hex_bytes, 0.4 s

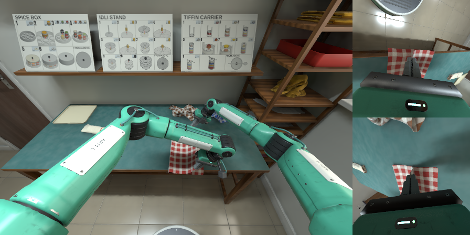R 113 613 596, -54 84 2, 84 54 -1, 2. L 105 617 304, -46 89 1, -89 -46 1, 2. Base. Head 0 42. Camera 1465, 0 67 74, 100 0 0

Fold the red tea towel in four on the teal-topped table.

7F29AF8A290C8047FEFFF80B66B8C88138057FFFFF800800800800800
